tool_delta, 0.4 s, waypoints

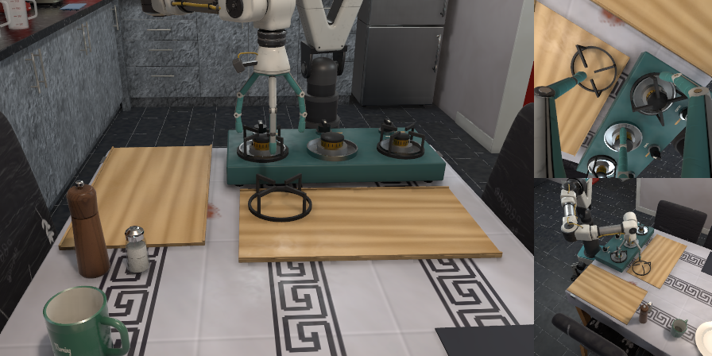R 12 409 1066, 1 100 1, -3 -1 100, 153, tips 0 -83 199, 72 42 199, -72 42 199. Base. Camera 549, 0 44 90, 100 -1 0

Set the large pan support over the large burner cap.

R484408547501501502501t500500500i500500500m500500500 B500500500
